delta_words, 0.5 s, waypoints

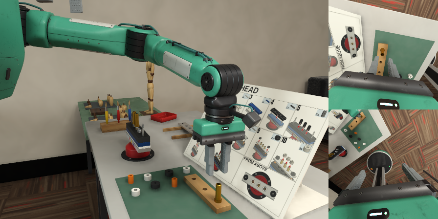R -162 -72 443, 0 100 0, -4 0 -100, 110. L 123 282 566, -1 100 0, -94 -1 -35, 28. Base. Camera 381, 0 24 97, 100 1 0

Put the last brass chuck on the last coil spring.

R away 1 tipaway 0 L right 5 down 13 near 4 tipright 1 B500500500
